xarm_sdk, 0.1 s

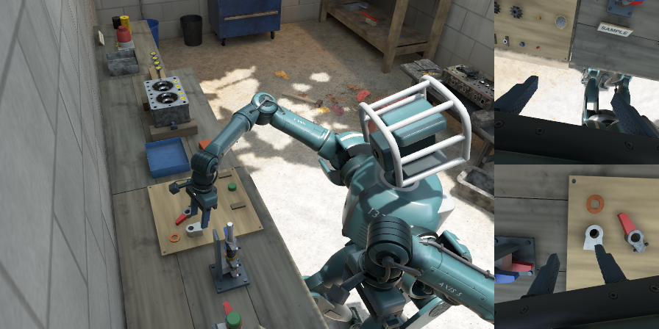R 546 -205 912, 16 6 -99, 30 -95 -1, 54. L 329 332 1155, 0 0 -100, 0 -100 0, 110. Base. Camera 642 637 1844, -22 -73 -65, -96 29 0
right.set_servo_cartesian([545.7, -205.4, 911.7, -179.6, -9.8, 17.6])
right.set_gripper_position(416)
left.set_servo_cartesian([329.0, 332.0, 1155.1, 180.0, -0.1, 0.1])
left.set_gripper_position(850)
base.move(0.0, 0.0, 0.0)

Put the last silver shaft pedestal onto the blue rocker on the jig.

right.set_servo_cartesian([564.4, -224.8, 888.1, -179.7, -3.5, 7.2])
left.set_servo_cartesian([328.7, 331.9, 1155.3, 179.9, 0.0, 0.1])
base.move(-0.1, -0.1, 0.0)
